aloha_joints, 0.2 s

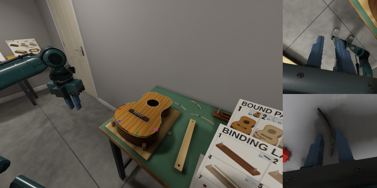R joints 77 104 -108 81 -81 60 -18, 223 -668 41, 1 -1 -100, 14 99 -1, 22. L joints 90 83 -76 112 96 -103 -138, 369 410 256, 0 -1 -100, 22 -97 1, 22. Torso joints 474. Base. Camera 114 27 561, 79 26 -56, 31 -95 0
[1.575, 1.457, -1.325, 1.948, 1.674, -1.802, -2.411, 0.20, 1.350, 1.815, -1.892, 1.415, -1.421, 1.042, -0.309, 0.20, 0.474, 0.000, 0.000, 0.000]

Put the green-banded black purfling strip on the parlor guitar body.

[1.575, 1.456, -1.325, 1.947, 1.674, -1.802, -2.411, 0.20, 1.348, 1.806, -1.899, 1.409, -1.417, 1.033, -0.307, 0.20, 0.474, 0.000, 0.000, 0.000]
